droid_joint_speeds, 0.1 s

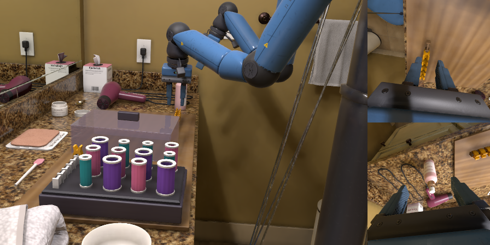R joints 49 -3 133 17 -111 -34, 355 -440 196, 39 -4 -92, 10 99 0, 94. L joints -43 22 86 7 -100 -45, 433 -153 106, 1 -17 -99, 100 0 0, 33. Torso joints 795. Base. Camera 356 1045 399, 4 -96 -29, -100 -6 6

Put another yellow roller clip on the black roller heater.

[0.00, 0.00, 0.00, 0.00, 0.00, 0.00, 0.00, -0.08, 0.02, -0.22, -0.01, 0.21, 0.06, 0.65, 0.001, 0.000, 0.000, 0.00]
